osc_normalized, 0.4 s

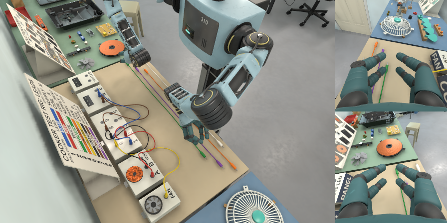R 287 -332 127, -5 -84 -55, -99 12 -10, 20, tips 18 -18 131, 19 18 131, -19 18 131, -19 -19 131. L 266 278 112, -7 85 -53, 98 15 11, 20, tips 18 18 131, 19 -18 131, -19 -19 131, -19 18 131. Base. Camera 664 572 912, -36 -48 -80, -83 55 4

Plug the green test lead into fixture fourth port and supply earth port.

[-0.084, -0.161, -0.272, -0.106, 0.070, 0.095, 0.65, 0.000, 0.000, 0.000, 0.000, 0.000, 0.000, 0.000, 0.000, 0.000, 0.000, 0.000, 0.000, -0.037, -0.006, -0.196, 0.106, 0.095, -0.105, 0.65, 0.000, 0.000, 0.000, 0.000, 0.000, 0.000, 0.000, 0.000, 0.000, 0.000, 0.000, 0.000, 0.000, 0.000, 0.000]
